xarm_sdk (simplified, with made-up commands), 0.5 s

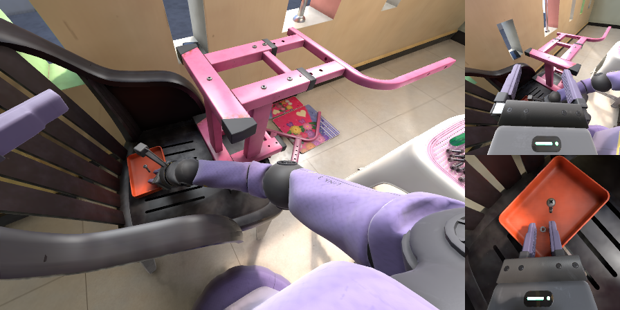R 525 70 406, 53 55 -65, 72 -70 0, 20. L 405 75 811, 61 -79 -8, -78 -59 -21, 68. Camera 215 -30 904, 47 -24 -85, -45 -89 1
right.set_servo_cartesian([525.2, 69.5, 405.6, 179.9, -49.6, 46.1])
right.set_gripper_position(256)
left.set_servo_cartesian([405.3, 74.7, 810.5, -111.3, -77.1, -121.4])
left.set_gripper_position(850)

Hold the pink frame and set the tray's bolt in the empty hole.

right.set_servo_cartesian([544.2, 67.6, 437.1, 180.0, -54.6, 46.2])
right.set_gripper_position(305)
left.set_servo_cartesian([404.9, 74.4, 810.6, -111.2, -77.1, -121.5])
